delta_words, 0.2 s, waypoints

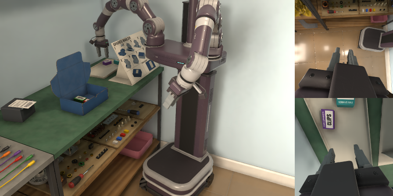R -327 625 1979, 6 100 8, 88 -1 -47, 57. L 88 519 1000, -39 87 29, 64 4 77, 25. Base. Camera 731, 0 44 90, 100 0 0

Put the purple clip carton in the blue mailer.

R right 3 down 11 away 65 cw 11 L right 0 B500500500
